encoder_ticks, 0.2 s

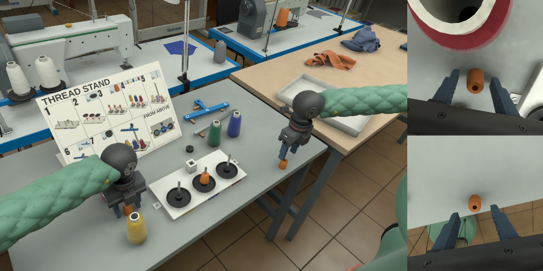R joints 116 80 -122 137 -92 82 -124, 508 -382 73, 0 0 -100, 0 -100 0, 52. L joints 92 49 -102 122 -95 80 -107, 638 165 20, 0 0 -100, 0 -100 0, 52. Torso joints 545. Base. Camera 164 304 745, 57 -48 -67, -59 -80 8
3371,2959,658,3606,1002,2982,637,52,3095,2603,885,3433,969,2960,833,52,545,0,0,2048

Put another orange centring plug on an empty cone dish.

3371,2959,658,3606,1002,2982,637,52,3094,2605,886,3434,966,2957,834,27,545,0,0,2048
